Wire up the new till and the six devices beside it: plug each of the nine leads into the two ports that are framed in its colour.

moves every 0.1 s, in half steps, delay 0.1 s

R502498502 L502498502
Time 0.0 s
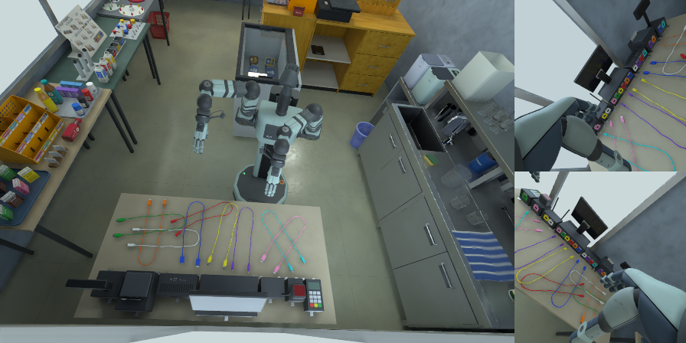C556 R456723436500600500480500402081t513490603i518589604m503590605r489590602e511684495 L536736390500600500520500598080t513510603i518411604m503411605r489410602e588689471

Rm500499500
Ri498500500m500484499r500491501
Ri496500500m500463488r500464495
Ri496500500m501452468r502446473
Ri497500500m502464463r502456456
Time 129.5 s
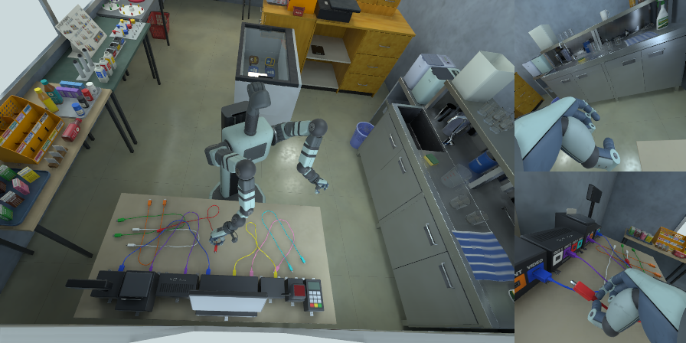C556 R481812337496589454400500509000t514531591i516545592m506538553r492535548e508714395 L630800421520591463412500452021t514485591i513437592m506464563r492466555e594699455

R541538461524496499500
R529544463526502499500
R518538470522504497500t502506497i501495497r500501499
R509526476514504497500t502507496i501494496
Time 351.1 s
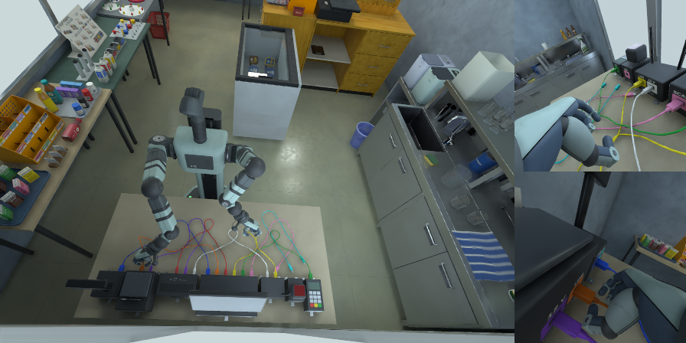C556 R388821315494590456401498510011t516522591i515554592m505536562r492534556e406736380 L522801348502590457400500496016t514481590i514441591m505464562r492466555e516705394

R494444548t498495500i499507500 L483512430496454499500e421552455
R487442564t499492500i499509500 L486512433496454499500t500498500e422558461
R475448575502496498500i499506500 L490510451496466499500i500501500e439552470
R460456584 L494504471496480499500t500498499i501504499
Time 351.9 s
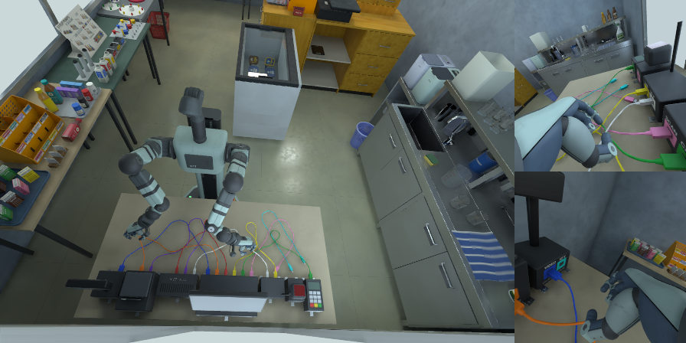C556 R377802343497590457400499506022t514516591i513563592m505536562r492534556e387708393 L519805329521588458411500455009t514477590i515446592m505464562r492466555e495719383

R469486549
R482492530502498500500
R493494516
hold
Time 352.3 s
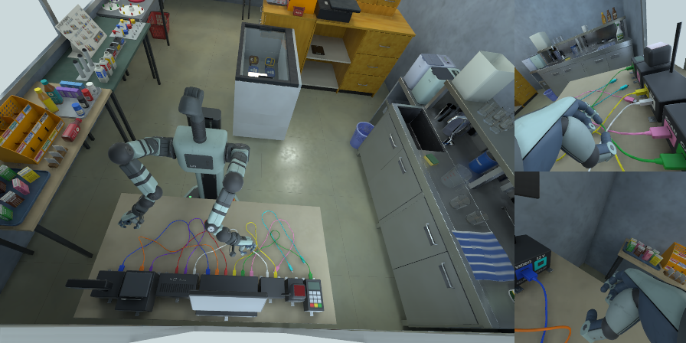C556 R369799355498591458400500503022t514516591i513563592m505536562r492534556e379702400 L519805329521588458411500455009t514476590i515445592m505464562r492466555e495719383

hold
hold
R500500502
B500501500
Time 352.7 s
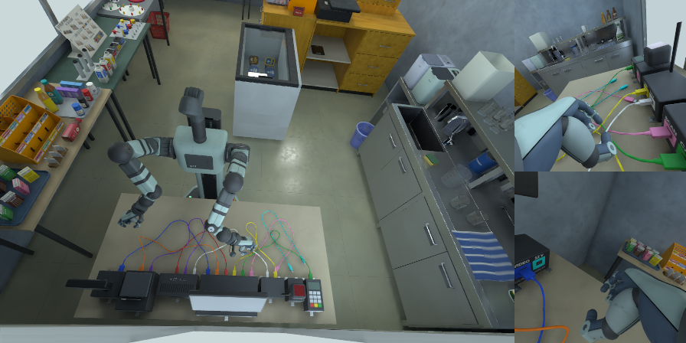C556 R369799355498591458400499503022t514516591i513563592m505536562r492534556e379702400 L519805329521588458411500455009t514476590i515445592m505464562r492466555e495719383

B500508500
B499520500
B499534500
B498546500
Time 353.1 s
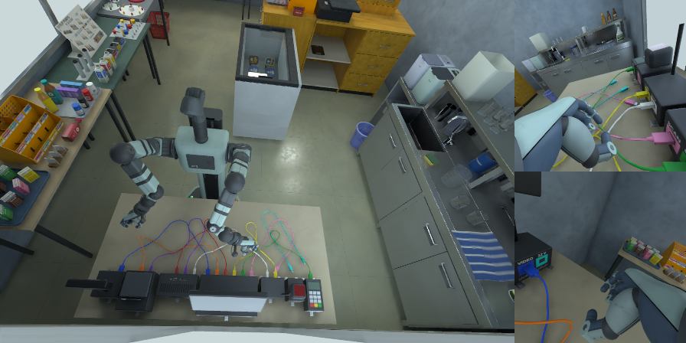C556 R376799355499591458400500503022t514516591i513563592m505536562r492534556e387702400 L526804329522588458411501455009t514476590i515445592m505464562r492466555e503719383

B498554500
B498558501
B498558501
B498555500
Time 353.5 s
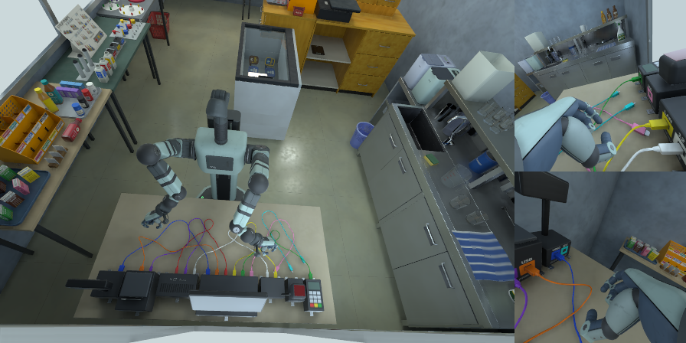C556 R400799355498591458400499503022t514516591i513563592m505536562r492534556e406702400 L550805330521588458411500455009t514476590i515445592m505464562r492466555e522719383

B498549500
B499538500
B499526500
B500513500
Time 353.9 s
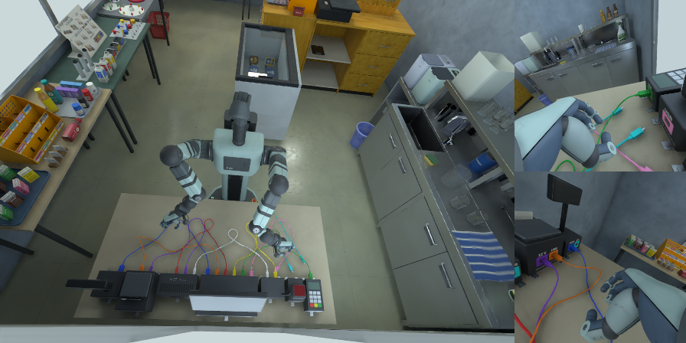C556 R422798355498591458400499503022t514515591i513563592m505536562r492534556e430702400 L572805330521588458411500455009t514476590i515445592m505464562r492466555e546719383

hold
hold
hold
hold
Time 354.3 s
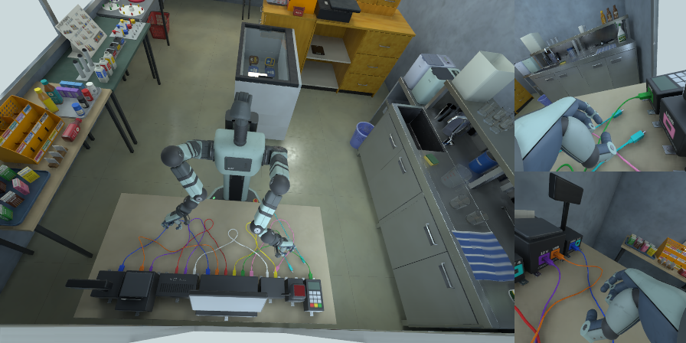C556 R420799355498591458400500503022t514516591i513563592m505536562r492534556e431702400 L570805329522588458411500455009t514476590i515445592m505464562r492466555e546719383

hold
hold
hold
hold
